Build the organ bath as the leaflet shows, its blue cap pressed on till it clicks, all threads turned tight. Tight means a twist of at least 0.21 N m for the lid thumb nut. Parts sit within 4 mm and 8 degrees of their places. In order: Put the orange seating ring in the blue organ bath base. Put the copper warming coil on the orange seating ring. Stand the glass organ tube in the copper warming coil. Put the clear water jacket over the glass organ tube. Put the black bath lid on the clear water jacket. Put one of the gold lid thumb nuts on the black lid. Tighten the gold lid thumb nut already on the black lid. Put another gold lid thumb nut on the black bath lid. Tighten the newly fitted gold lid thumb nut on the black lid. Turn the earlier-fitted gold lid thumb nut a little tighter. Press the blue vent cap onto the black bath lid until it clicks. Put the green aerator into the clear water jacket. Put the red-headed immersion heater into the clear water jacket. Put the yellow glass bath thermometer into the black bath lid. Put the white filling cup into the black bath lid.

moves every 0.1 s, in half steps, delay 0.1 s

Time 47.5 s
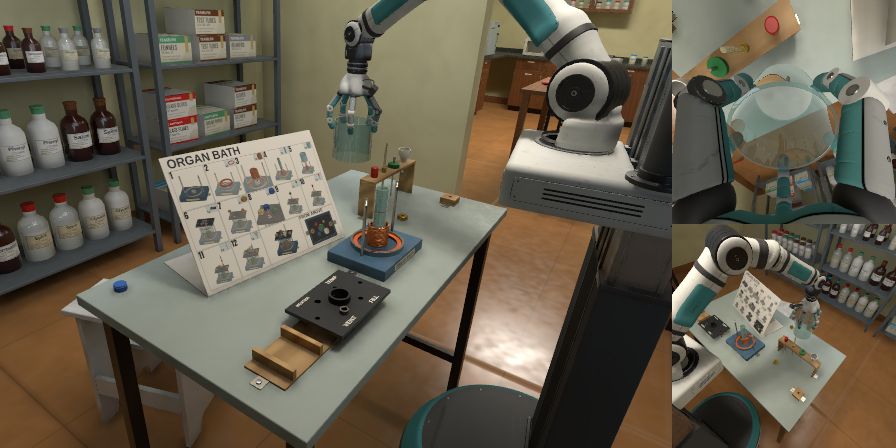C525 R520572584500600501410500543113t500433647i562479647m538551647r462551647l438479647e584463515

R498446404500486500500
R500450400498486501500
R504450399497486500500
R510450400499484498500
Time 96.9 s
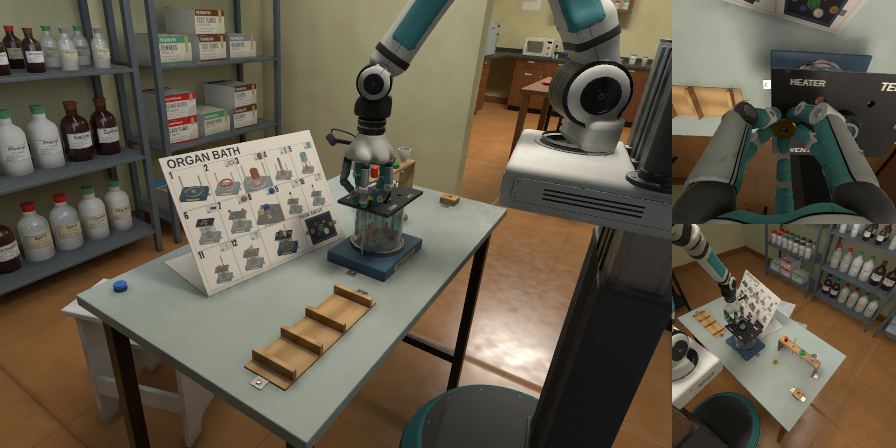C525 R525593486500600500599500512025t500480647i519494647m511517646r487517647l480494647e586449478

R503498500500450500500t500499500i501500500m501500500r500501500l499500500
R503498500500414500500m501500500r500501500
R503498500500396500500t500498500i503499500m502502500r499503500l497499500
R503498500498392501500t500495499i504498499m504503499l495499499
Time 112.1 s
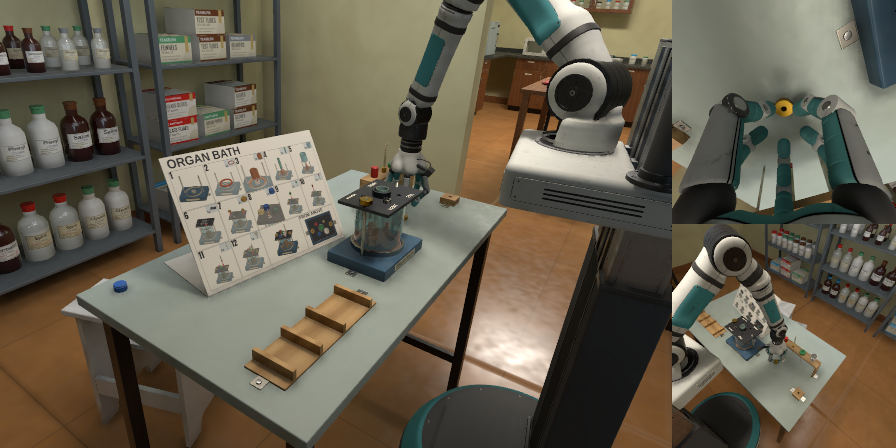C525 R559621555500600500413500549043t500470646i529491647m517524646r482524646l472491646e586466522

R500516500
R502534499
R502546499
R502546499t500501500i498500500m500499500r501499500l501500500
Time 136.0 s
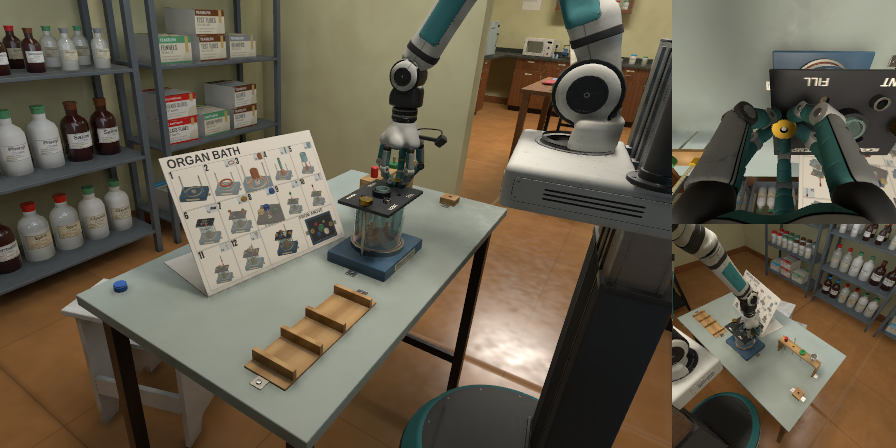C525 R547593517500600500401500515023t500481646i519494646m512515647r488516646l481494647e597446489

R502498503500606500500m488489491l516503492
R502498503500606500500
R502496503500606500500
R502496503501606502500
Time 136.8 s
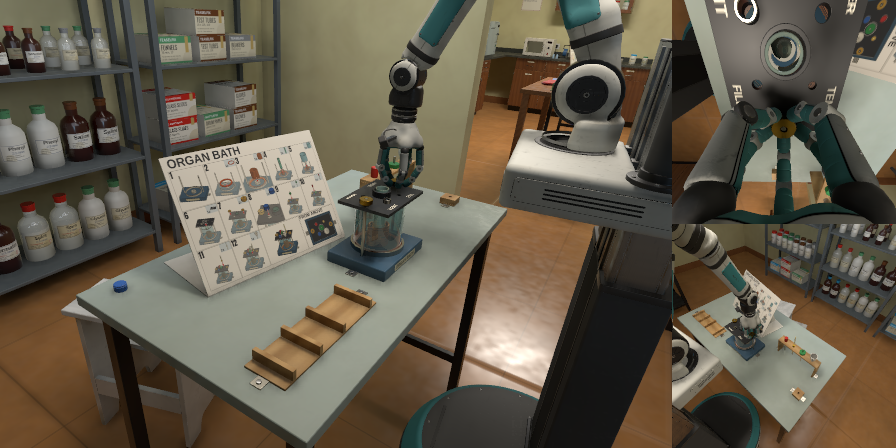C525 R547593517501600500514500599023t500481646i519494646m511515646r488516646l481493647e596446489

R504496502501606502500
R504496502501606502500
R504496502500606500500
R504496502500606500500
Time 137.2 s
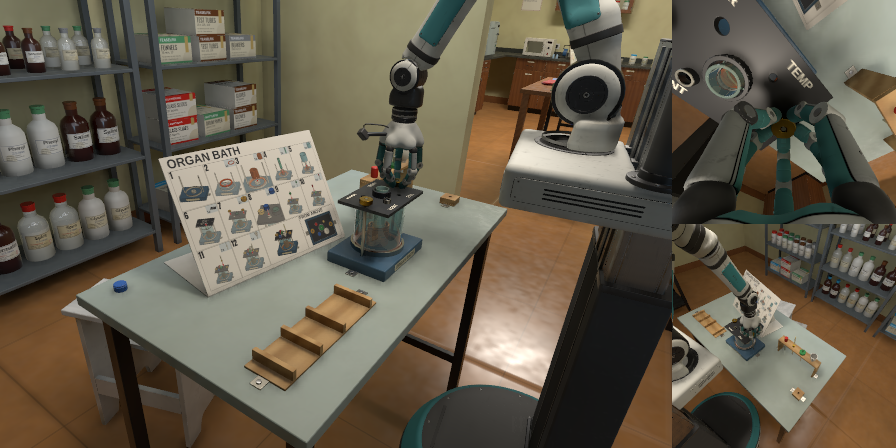C525 R547593518500600500585500553023t500481646i519494646m511515646r488516646l480493647e596446489

R503496500500606500500
R503496500500606500500
R503496500500606500500
R503496500500582500500
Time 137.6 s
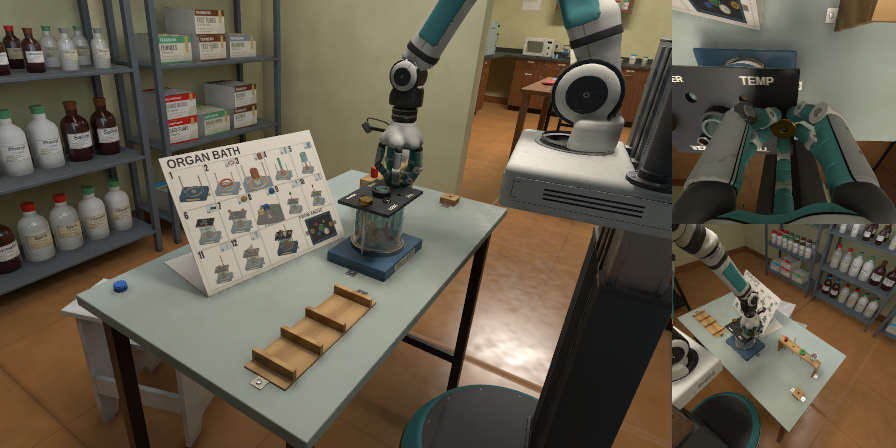C525 R547593518500600500598500479023t500481646i519494646m511515646r488516646l480493647e596446489

R503496500500540500500
Rt500509496i488503494m491491494r508491494l514504493
Rt500507496i490502495m492493495r506493495l512503494
hold
Ri490503495
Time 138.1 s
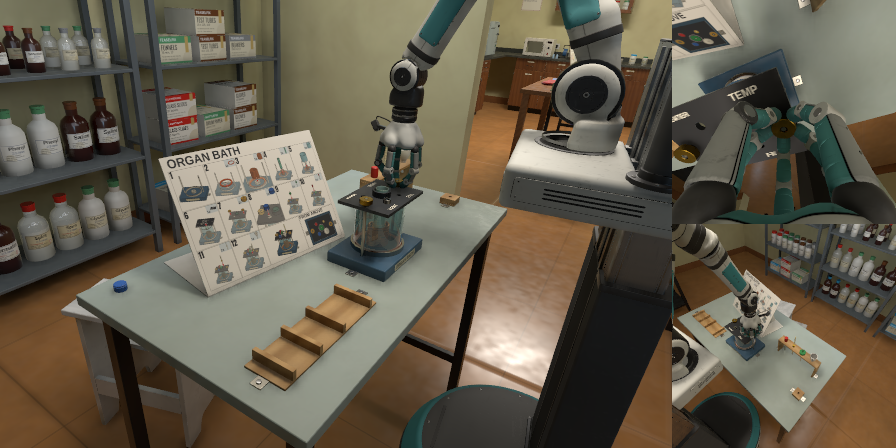C525 R547593518500600500595500470023t500481646i519493646m511516647r488516646l480493647e597446489

R503496500r507492495
R503494500
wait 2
R503494500500498500500t500504498i494501497m496496497r504495497l507502497
R503494500500494500500t500499500i499500500m500499500r500499500l501500500
R503494500500490500500i501500500m500501500r500501500l499500500
R503496500500484500500m500501500r500501500
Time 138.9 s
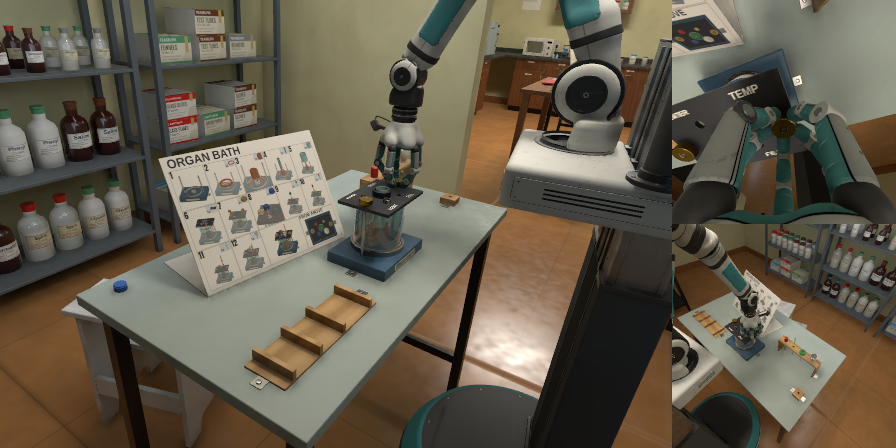C525 R547592518500600500597500474026t500479647i520493647m512517647r486517647l479492648e597446489

R503496500500450500500t500500499i501500499m501501499r500501499l499500499
R503498500500414500500t500499499r500501499
R503498500500396500500t500496500i503499500m502503500r498503500l497499500
R503500500500392500500r498503500l497499500
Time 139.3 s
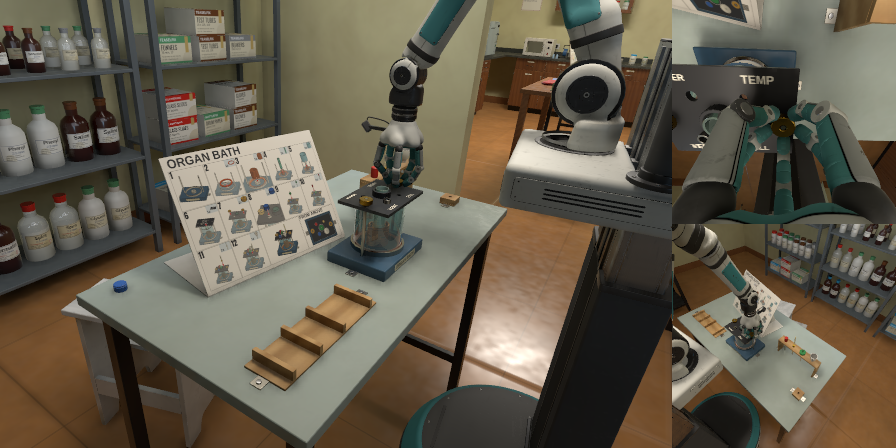C525 R547592518501600500596499527029t500477646i521493646m513518646r486518646l478492647e597446489

R503500500498392501500r499502500
R503498500498392501500m502502500
R503498500500392500500i501500500m501501500
R503498500500392500500
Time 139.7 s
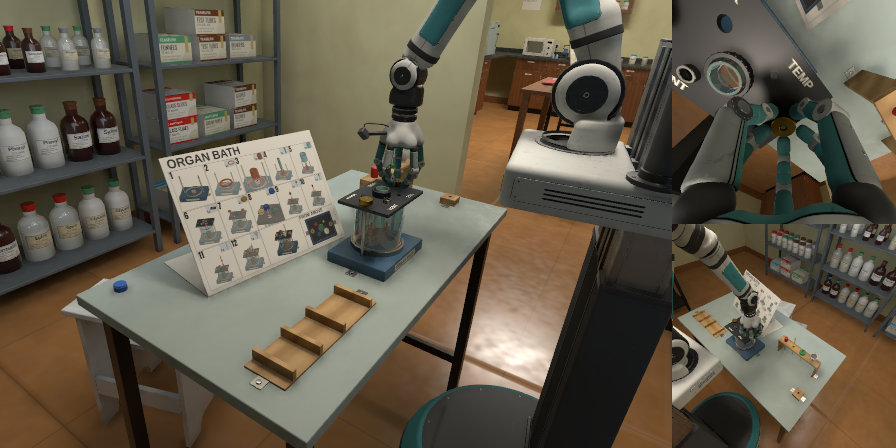C525 R547592518501600500548500588034t500475647i523492647m514521647r485520646l476491647e597446489

R502498499500392500500l500501500
R503498500500394500500
R503500500500394500500
R503500500498392501500
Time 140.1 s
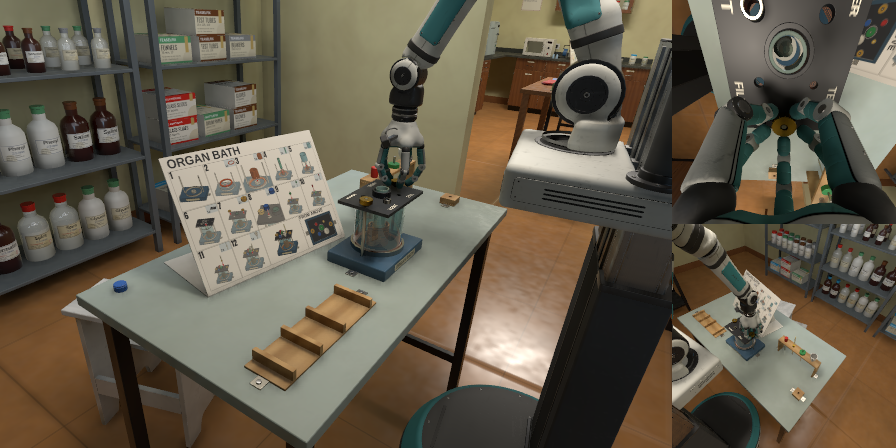C525 R547592518500600500462500593034t500475647i524492647m514521647r485520646l476492647e597446489

R503498500498392501500
R503498500500392500500
R503498500500392500500
R503498500500392500500
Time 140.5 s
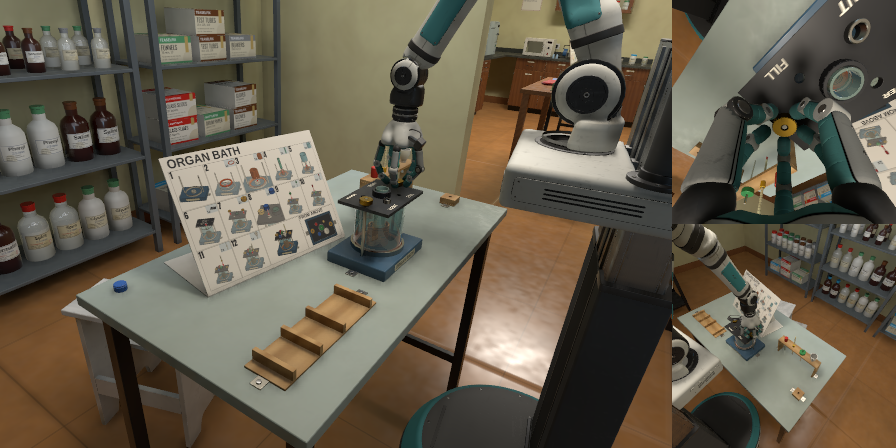C525 R547592518500600500407500537034t500475647i524492647m514521647r485520646l476492647e597446489

R503498500500392500500
R503500500500392500500
R503500500500392500500
R501498502500394500500
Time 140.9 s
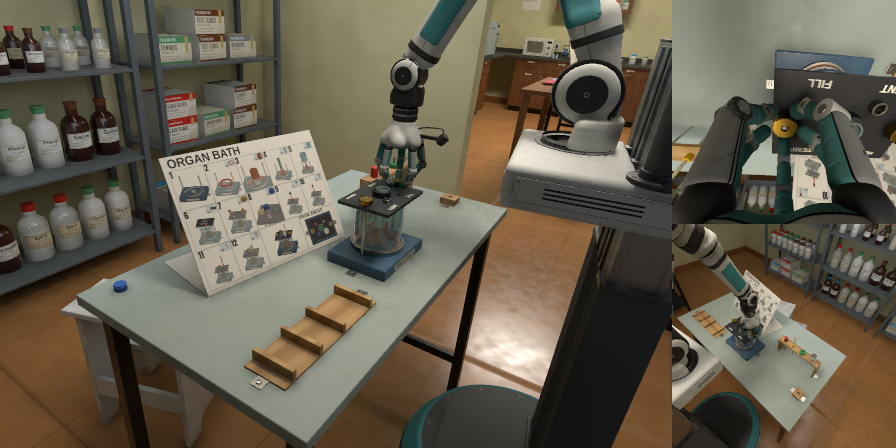C525 R547592518500600500405500469034t500475647i524492647m514521647r485520646l476492647e597446489

R503498500500394500500
R503498500500392500500
R503498500500392500500
R500498500500392500500
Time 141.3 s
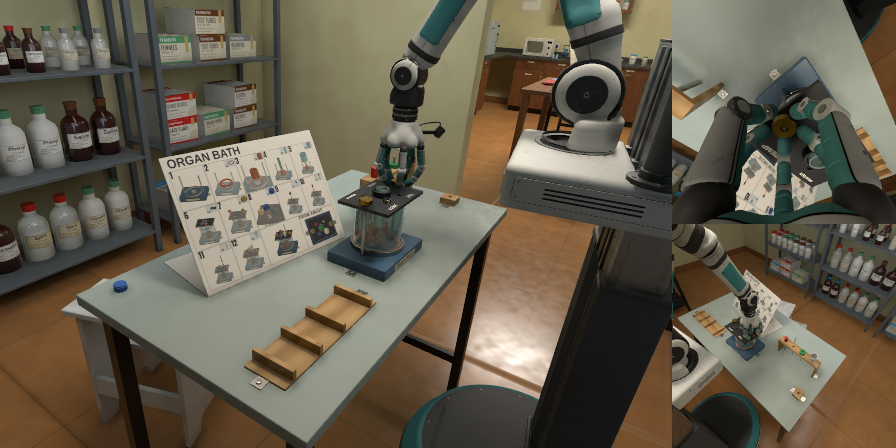C525 R547592518500600500455500410034t500475647i524492647m514521647r485520646l476492647e597446489

R502498499500392500500
R503498500500392500500
R503498500498392501500
R503500500498392501500
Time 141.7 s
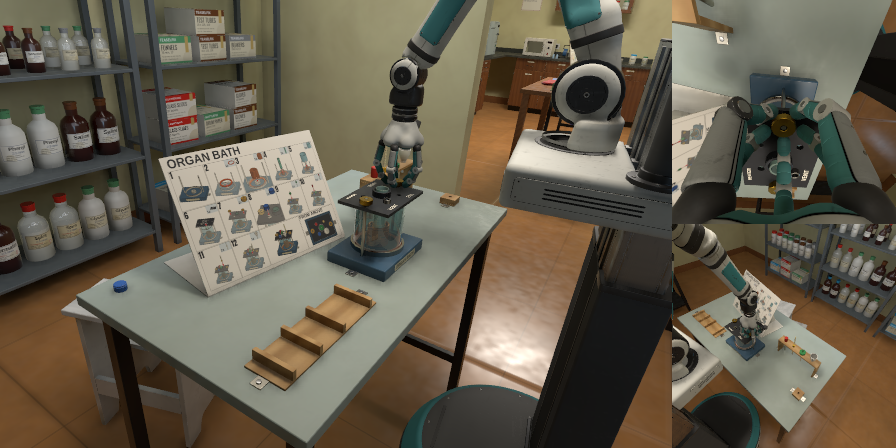C525 R547592517500600500533500406034t500475647i524492647m514521647r485520646l476492647e597446489

R503500500501412502500t500503500i497501500m498497500r501498501l504501500
R503498500501450502500t500507500i494502500m496494500r504495501l507502500
R503498500500478500500t500510500i490503500m494492500r506493500l510503500
R503498500500490500500t500505500i495502500m497495500r504495500l506502500
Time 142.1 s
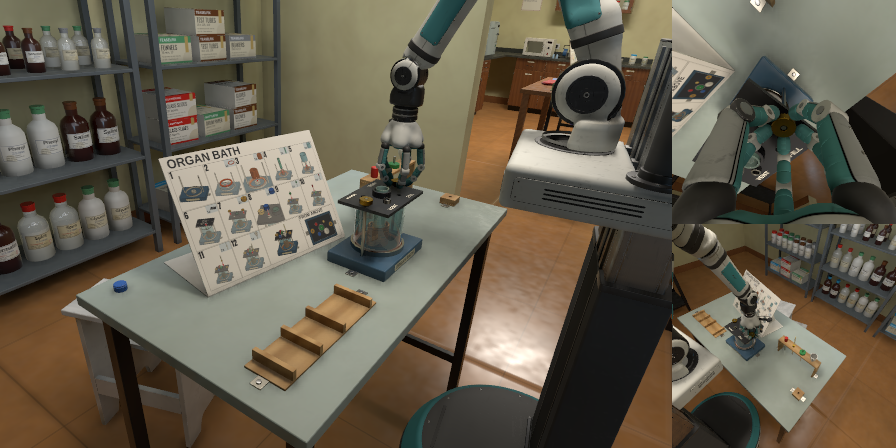C525 R547592518500600500570500429026t500479647i520494647m512517647r487518648l480494648e597446489

R503500500500512500500t500502499i498500499m499498499r502498499l503501499
R503500500500556500500t500505496i494502496m496493495r505493495l508503495
R503500500500592500500t500510495i488504493m492489493r509488492l514504492
R503500500500606500500t500513494i484506491m489486491r510484490l518504490
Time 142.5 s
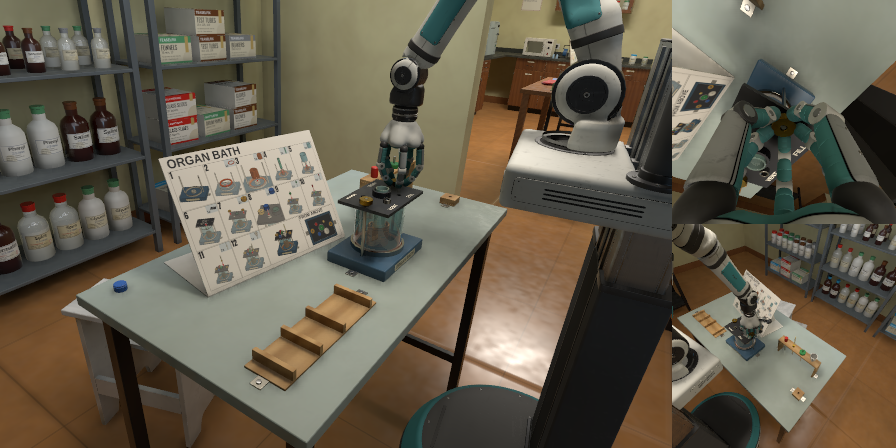C525 R547592517500600500532500405024t500480647i518493647m512516647r489517647l481495647e597446489

R503498500500606500500t500512494
R503498500500606500500
R503498500500606500500i486507492m490487491r508484491
R501498502500606500500
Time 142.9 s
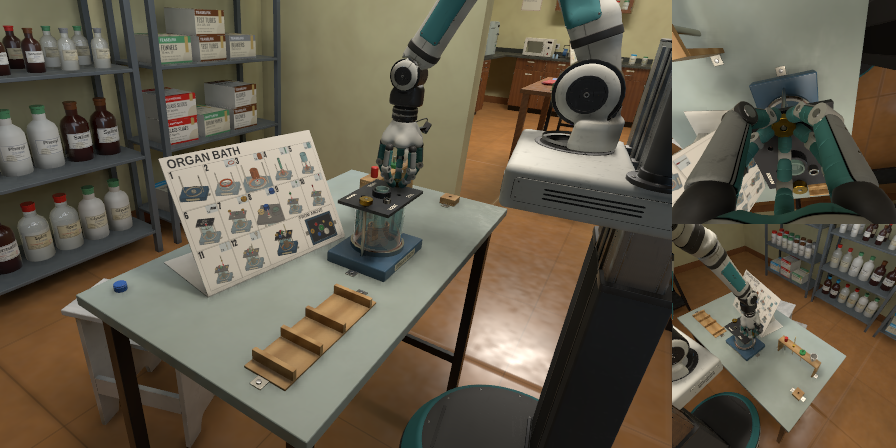C525 R547592517500600500456500410023t500481647i518494647m511516647r489517647l481495647e597446489

R501498502500606500500
R501498502500606500500
R501498502501606502500
R501498502501606502500
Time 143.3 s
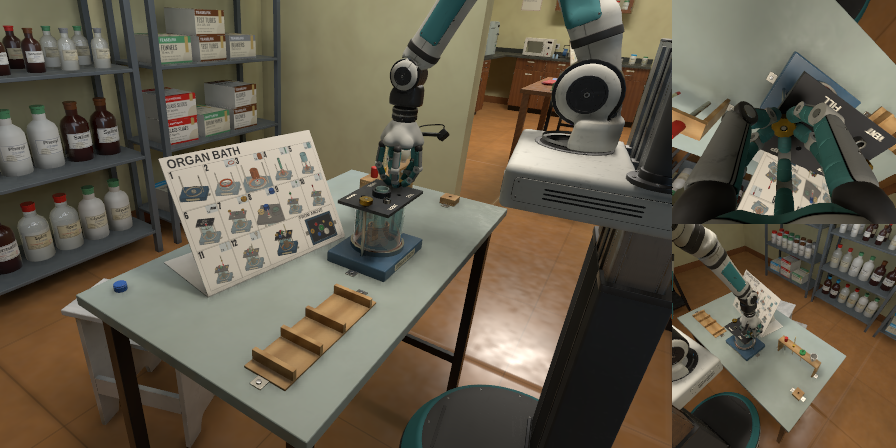C525 R547592517500600500409500458023t500481647i518494647m511516647r489517647l481495647e597446489

R502498503500604500500
R502498503500604500500
R502498503500606500500
R502498503500606500500
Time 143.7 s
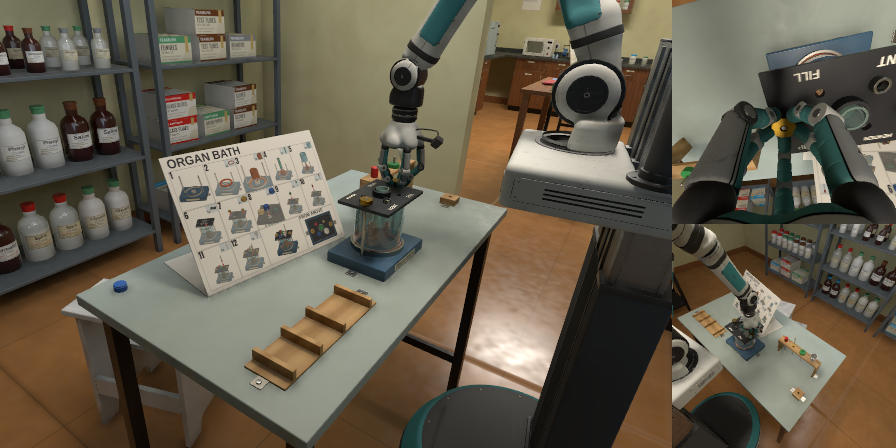C525 R547592517500600500406500534023t500481647i518494647m511516647r489517647l481495647e597446489

R502498503500606500500
R504498502501606502500i486508492m489487491r507484491l517503491
R504498502501606502500
R504498502500606500500
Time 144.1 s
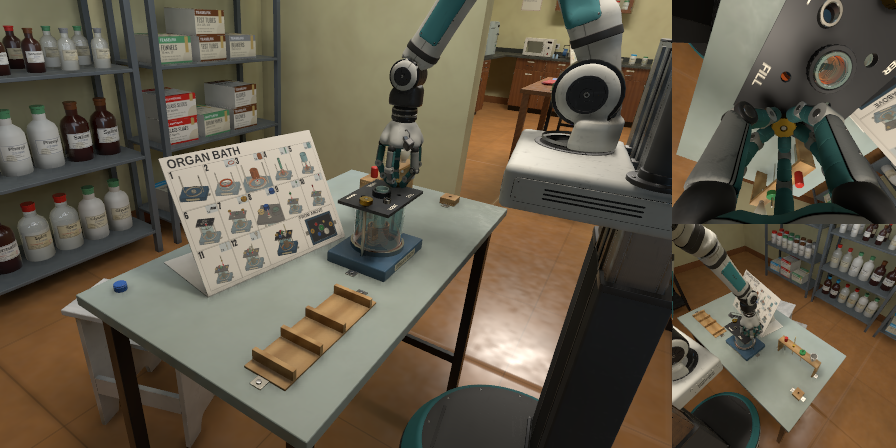C525 R547592517500600501457500590023t500480647i518494647m511516647r488517647l481494647e597446489

R504498502500606500500
R504498502500606500500
R504498502500604500500
R504498502500604500500
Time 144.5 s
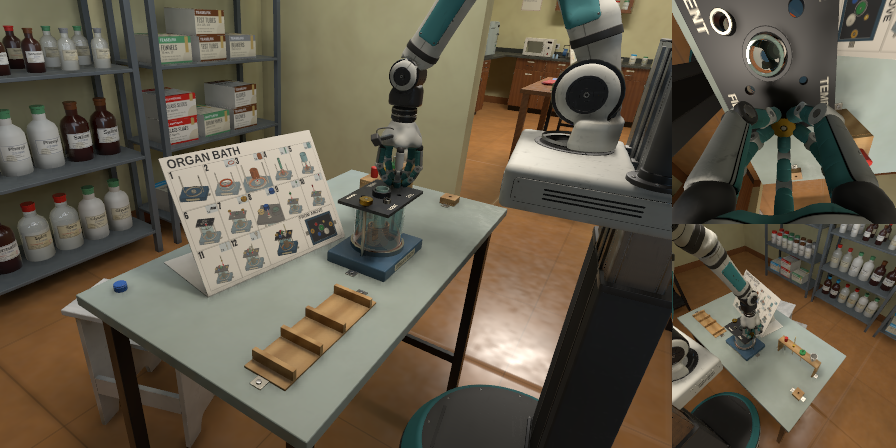C525 R547592517501600500533500595023t500480647i518494647m511516647r488517647l481494647e596446489

R504498502501606502500
R504498502501606502500
R506498501500606500500
R504498499500606500500
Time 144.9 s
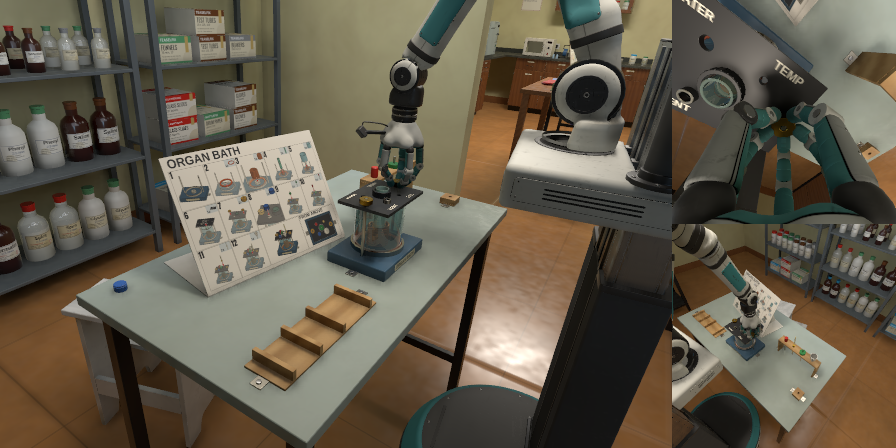C525 R547592518500600500590500544023t500480647i518494647m510516647r488516647l481494647e597446489

R503498500500606500500
R503498500500606500500
R503498500500582500500m491487492l517505490
R503498500500540500500
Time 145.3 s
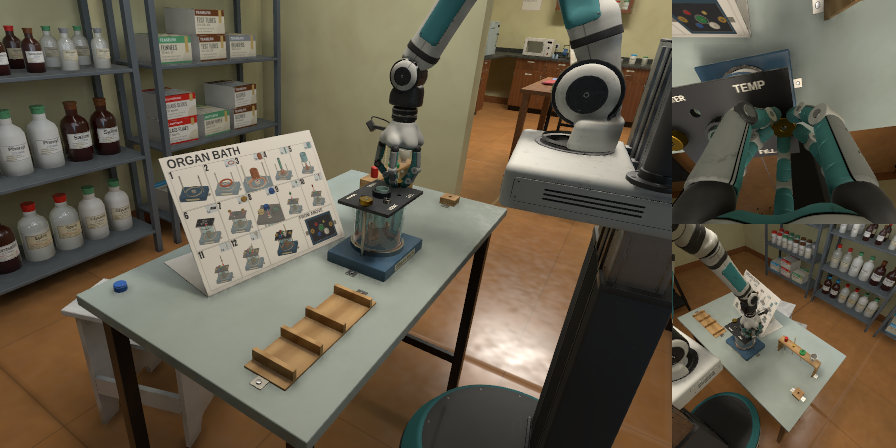C525 R547593518500600500597500474023t500480647i518494647m510516647r488516647l481494647e597446489

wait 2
R503498500500500500500
hold
R503498500500498500500t500506497i493503496m496493496r504492496l509503496
R503498500500494500500t500501500i499500500m500499500r500499500l501500500
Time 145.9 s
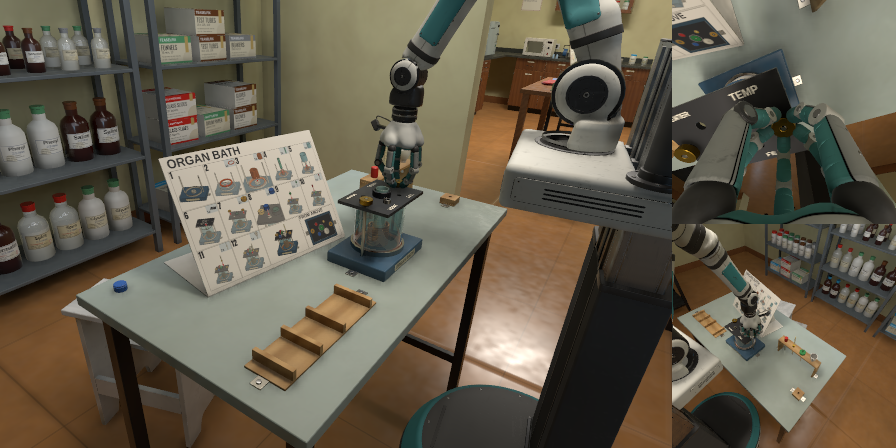C525 R547593518500600500595500470024t500480647i518494647m510516647r488517647l481494647e597446489

R503498500500492500500t500499500i501500500m500501500r500501500l499500500
R503498500500490500500i501500500m500501500r500501500
R503500500500468500500t500499499m501500499r500501499l500500499
R503500500500430500500i501500499m501500499l499500499
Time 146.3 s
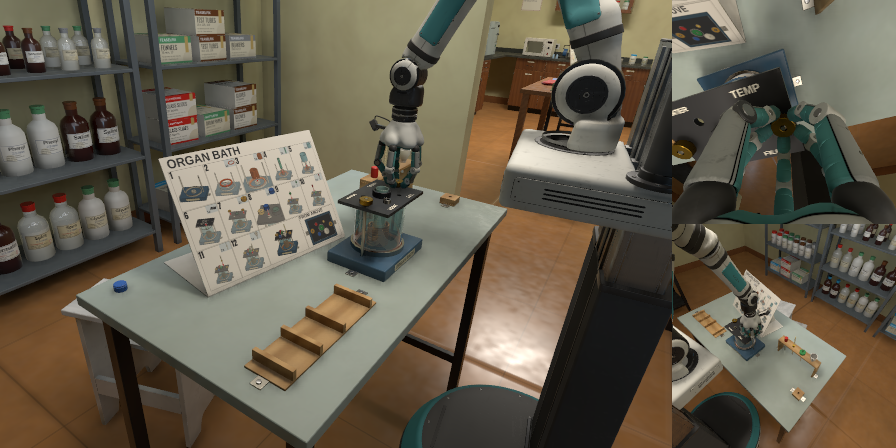C525 R547592518500600500598500482027t500478647i519494647m511518647r487518648l479493648e597446489

R502498499500402500500t500495499i505498499m504504499r497503499l495499499
R502498499500392500500i505498500m504504500r498503500
R503498500500392500500t500497500m503503500
R503498500498392501500l499500500
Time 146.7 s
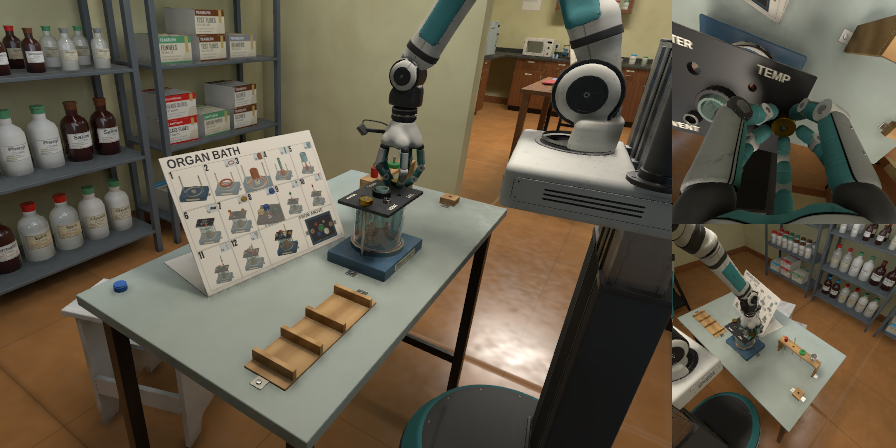C525 R547592518501600500584499555035t500474646i524492646m515521646r485520647l475492647e596446489

R503498500498390501500l501500500
R503500500500390500500m500499500
R503500500500392500500
R503498500500392500500
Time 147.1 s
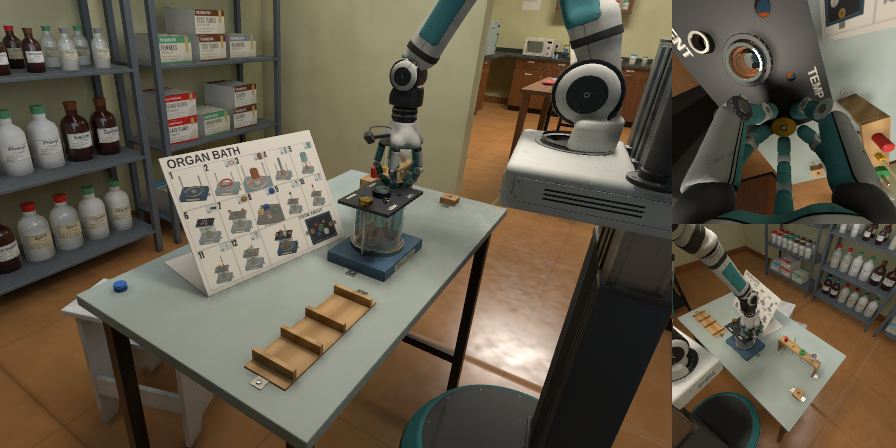C525 R547593517501600500519500598035t500474646i524492647m515521646r485521647l476492647e596446489

R503498500500392500500
R503498500500392500500
R503498500498390501500
R503498500498392501500
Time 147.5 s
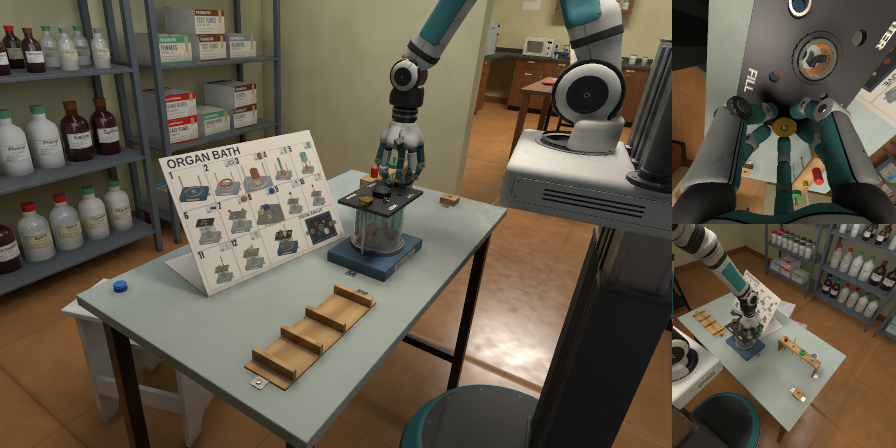C525 R547592517500600500442500582035t500474646i524492647m515520646r485521647l476492647e597446489

R503500500500394500500
R503500500500396500500
R501498502500396500500
R501498502500396500500
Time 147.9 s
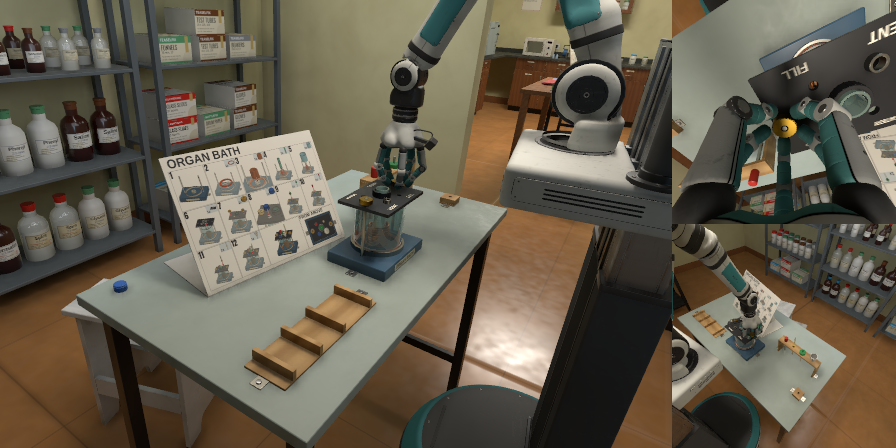C525 R547593518500600500402500518035t500474646i524492647m515520646r485521647l476492647e597446489

R503498500500396500500
R503498500500396500500
R503498500500396500500
R503500500500396500500
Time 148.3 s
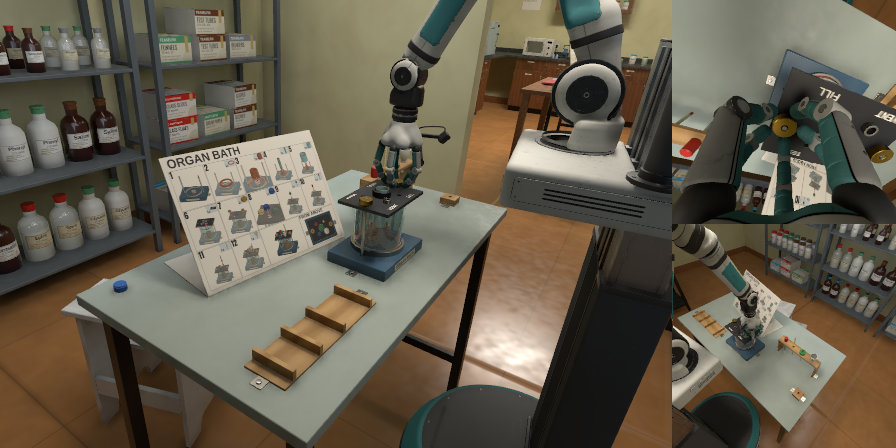C525 R547592518500600500417500444035t500474646i524492647m515520646r485521647l476492647e597446489

R503500500500396500500
R503498500500396500500
R503498500500396500500
R502498499501396502500
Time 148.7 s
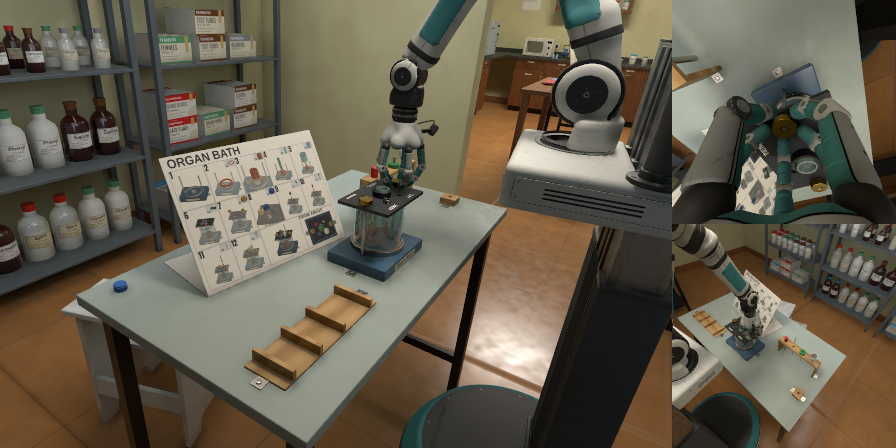C525 R547593518500600500479500402035t500474646i524492647m515520646r485521647l476492647e597446489

R502498499501396502500
R503498500500416500500t500503500i497501500m498498500r502497500l503501500
R503498500500454500500t500507500i493502500m496495500r504494500l507502500
R501500502500482500500t500510500i490503500m494492500r506491500l510503500
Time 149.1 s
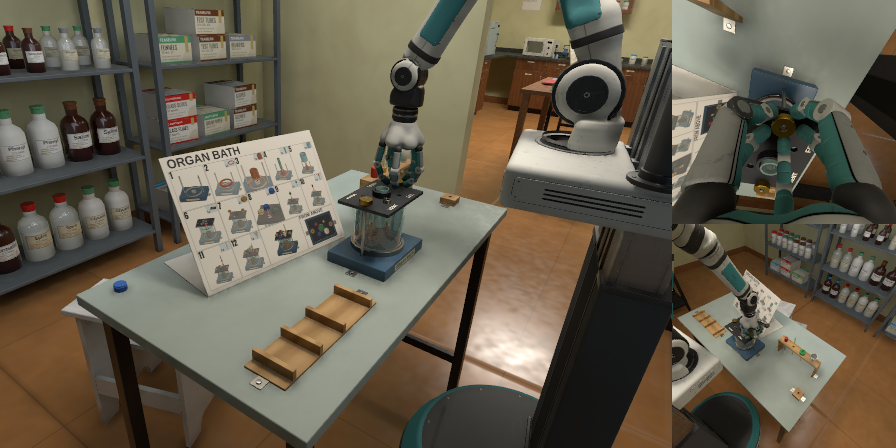C525 R547592518500600500536500407031t500477647i522493647m514519647r486519647l478493647e597446489

R503500500500490500500t500505500i495502500m497496500r504495500l505502500
R503500500498516501500t500501499i498501499m499499499r502497498l502501499
R503500500498564501500t500509495i486504492m492489492r510487491l513505492
R503500500500598500500t500518489i475508483m485480484r516478482l525508483
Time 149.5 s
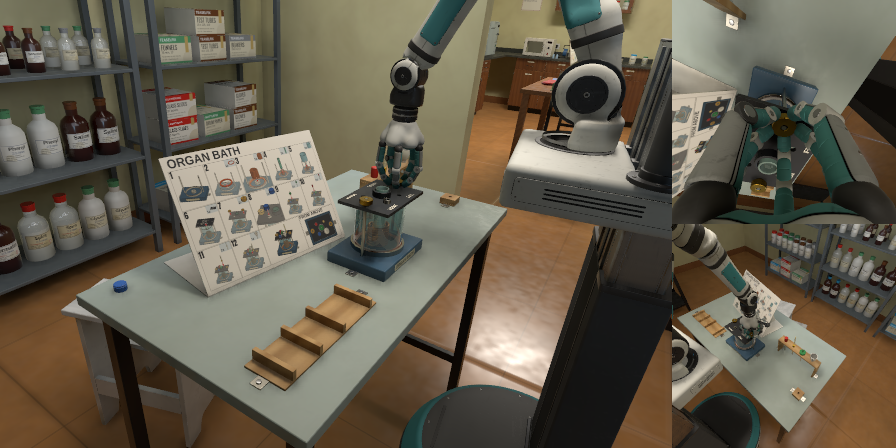C525 R547592517500600500521500402025t500480647i519493647m512516647r488517648l481494647e597446489

R503500500500606500500t500523485i468511476m481474477r520472475l532510476
R503498500500608500500t500522486i470512477m481475478r519472476l531508478
R503498500500608500500m481476479r519473478
R503498500500608500500i471513478l530506479
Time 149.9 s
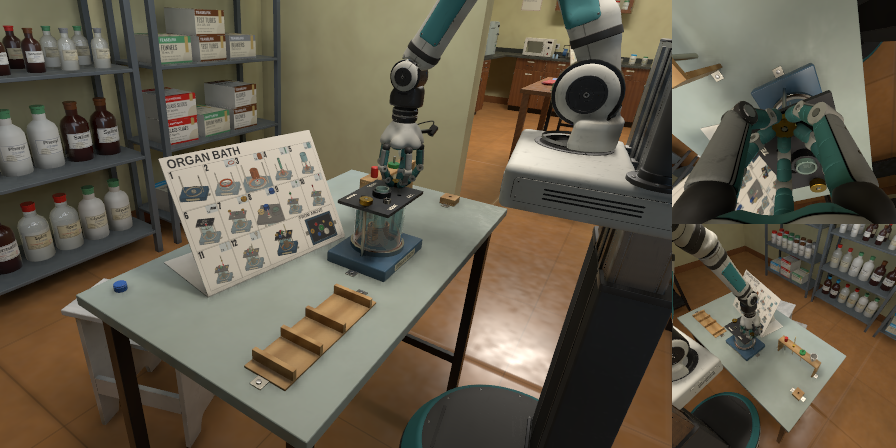C525 R547593518500600500445500416022t500482646i517492646m512515646r489516646l482496646e597446489

R503498500500608500500m480476479
R503498500500608500500
R503498500500608500500
R503498500500608500500
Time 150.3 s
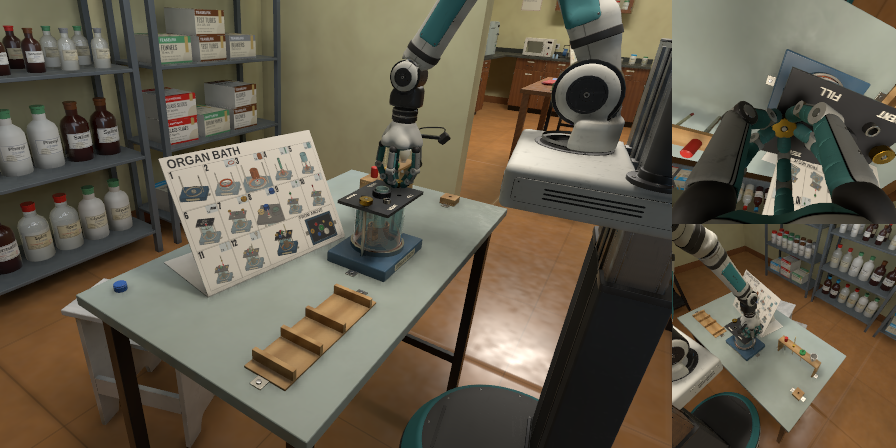C525 R547593517500600500400500491022t500482646i518493646m512515646r488516646l482495646e596446489

R501498502500606500500i471514478l531505479
R501498502500606500500
R501498502500608500500
R501498502501608502500
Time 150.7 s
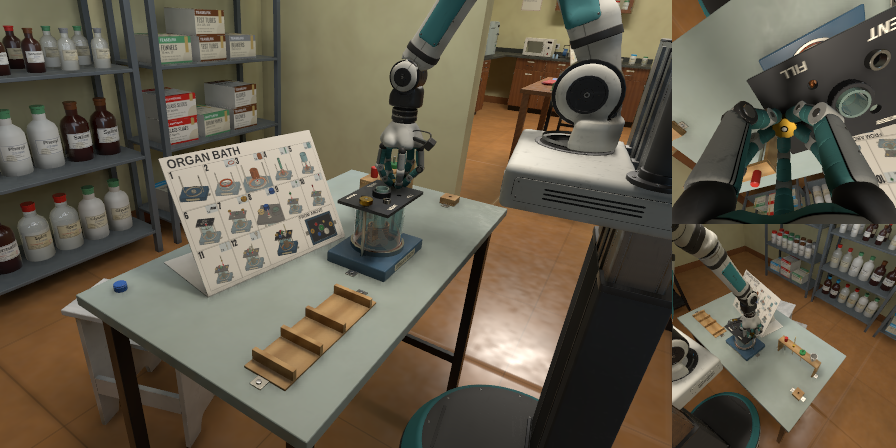C525 R547593517501600500417500556022t500482646i518493646m512515646r488516646l482495646e596446489

R502498503501608502500
R502498503500584500500
R502498503500542500500t500521487i472515478m480477479l531505479
hold
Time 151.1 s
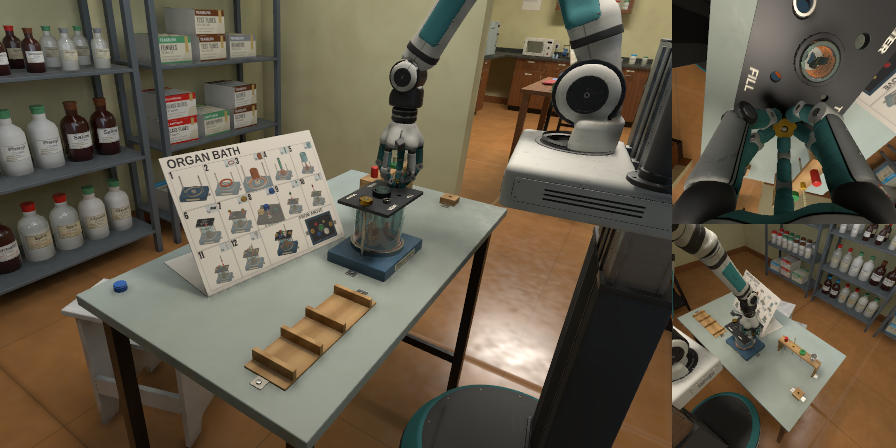C525 R547593517501600500462500592022t500482646i518493646m512515646r488516646l482495646e596446489

hold
R502498503498516501500
R502498503500534500500
R502498503500540500500
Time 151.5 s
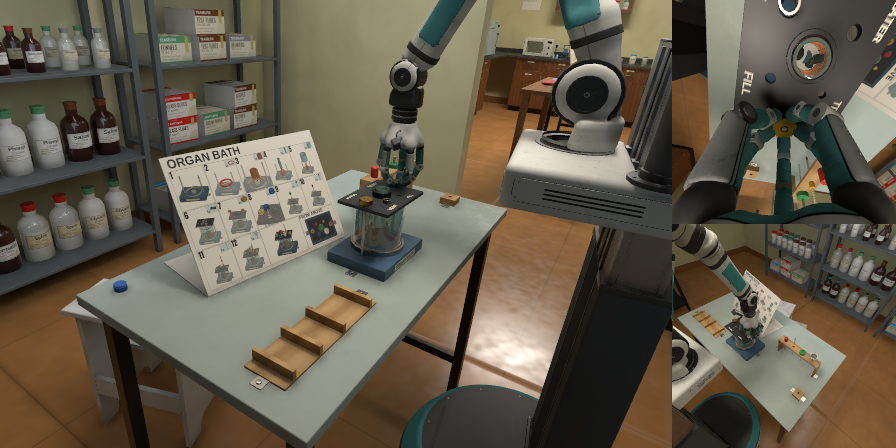C525 R547593517501600500474500596022t500482646i518493646m511515646r488516646l482495646e596446489

R502498503501540502500i472516478m480477479l531504479
R502498503501540502500
R502498503500540500500
R502498503500540500500
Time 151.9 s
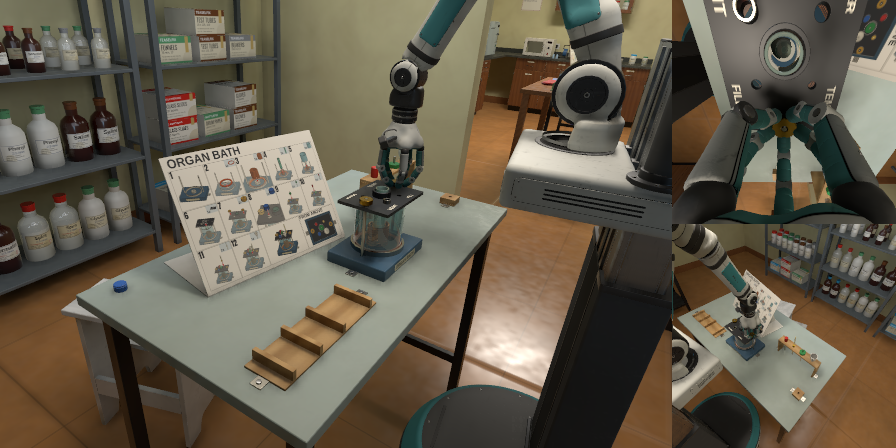C525 R547593517500600500503500600022t500482646i518493646m511515646r488516646l482495646e596446489

R502498503500540500500
R504498502500540500500
R504498502500542500500
R504498502500542500500
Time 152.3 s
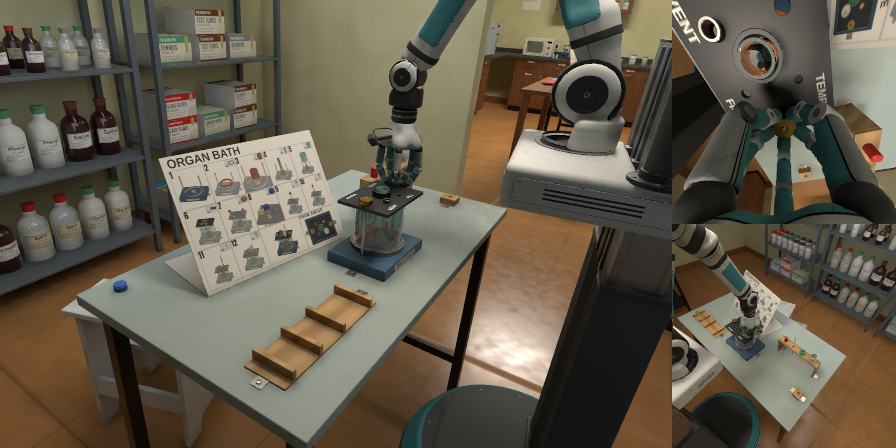C525 R547593517501600500532500595022t500482646i518493646m512515646r489516646l482495646e596446489

R504498502501542502500i472517478m479477479l531503479
R504498502501542502500
R502498503500540500500
R502498503500540500500
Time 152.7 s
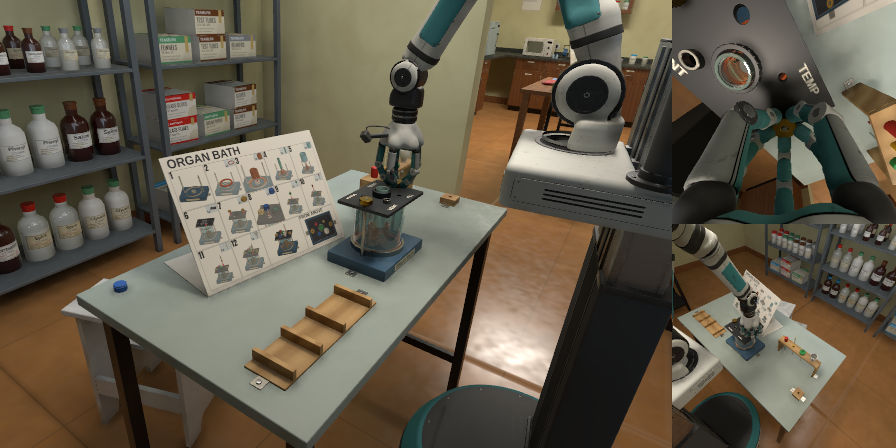C525 R547593517500600500558500581022t500482646i518493646m512515646r489516646l482495646e596446489

R504498502500540500500i473519477m478478479l532501479
R504498502500532500500
R502498503500522500500
R502498503500516500500
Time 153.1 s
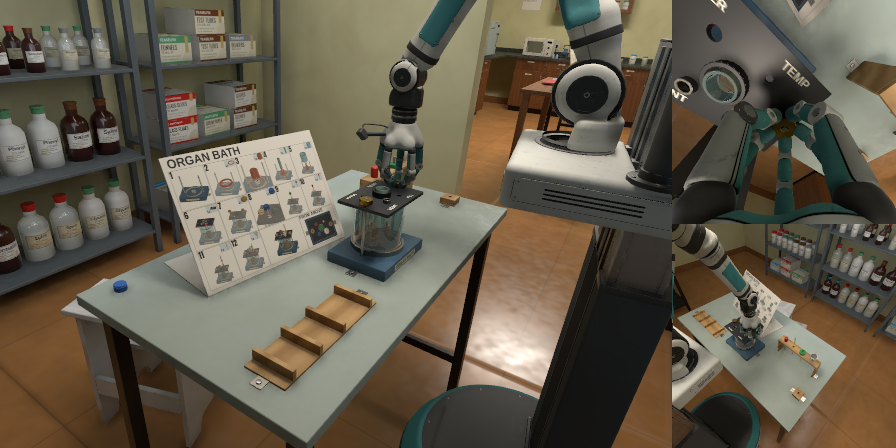C525 R547593517501600500574500567022t500482646i518492646m513515646r490517646l482495646e596446489

R504498502500514500500i473521477m477479479r517472478l532499479
R504498502500516500500
R504498502500516500500
R504498502500516500500
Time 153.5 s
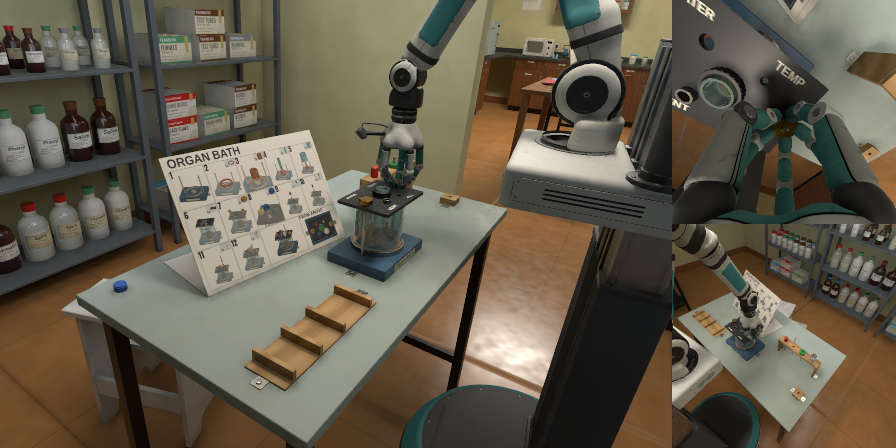C525 R547593517501600500581500559022t500482646i518492646m513515646r490517646l482495646e596446489

R504498502500516500500
R504498502500516500500i473522477m476479479r516472478l532498479
R504498502500516500500
R504498502500516500500
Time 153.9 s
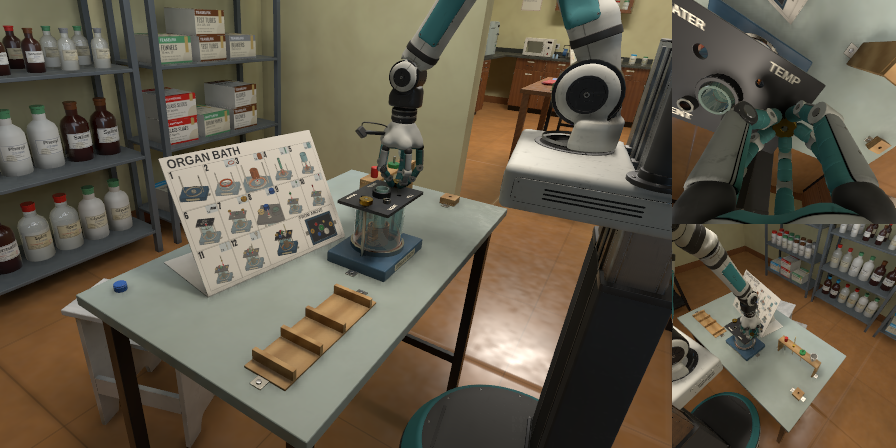C525 R547593517501600500586499551022t500482646i518492646m513515646r490517646l482495646e596446489

R504498502500516500500i474523476l533497478
R504498502500516500500
R504498502500516500500
R504498502500516500500i474524476m475480479r515471478l533496478
